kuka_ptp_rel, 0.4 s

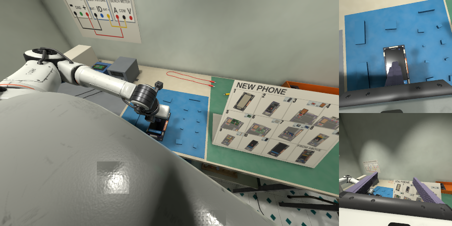R joints 9 46 65 137 -61 84 17, 312 -280 470, 69 72 -7, 67 -67 -31, 128. L joints 67 67 -91 139 -132 85 97, 357 271 43, 31 13 -94, 36 -93 -1, 0. Torso joints 387. Base. Head 35 53. Camera 127 41 524, 49 34 -80, 58 -82 0

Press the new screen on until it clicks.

R: PTP_REL {A1 0.03, A2 -0.23, A3 0.82, A4 0.00, A5 0.52, A6 0.50, A7 0.07}
L: PTP_REL {A1 1.70, A2 0.81, A3 1.74, A4 2.47, A5 2.71, A6 2.39, A7 0.08}
L: GRIP(0.1)
